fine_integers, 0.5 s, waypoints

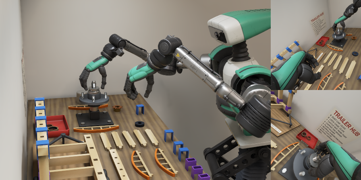R 666 -107 1019, 3 1 -100, 94 34 3, 58, tips 15 10 124, 21 83 125, 4 83 125, -12 84 122, -28 86 109. L 469 263 1115, -7 -25 -97, -97 25 0, 22, tips 15 -28 125, 21 -65 126, 4 -65 125, -13 -66 122, -27 -68 109. Base. Camera 497 1538 1541, -1 -95 -31, -100 0 2
66572,-10714,101868,18028,25553,388,5829,1511,975,12427,2093,8326,12548,437,8282,12530,-1238,8372,12172,-2777,8617,10919,46935,26306,111500,17856,-23139,2315,2207,1498,-2838,12460,2103,-6545,12552,389,-6544,12543,-1254,-6593,12152,-2701,-6831,10919,0,0,0

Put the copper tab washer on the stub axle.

66463,-10690,106223,18022,25551,404,5790,1519,984,12430,2089,8363,12546,442,8351,12531,-1234,8332,12173,-2777,8544,10927,46909,26304,111517,17857,-23141,2317,2248,1512,-2763,12446,2107,-6571,12565,387,-6575,12542,-1256,-6588,12155,-2705,-6815,10917,3,4,3
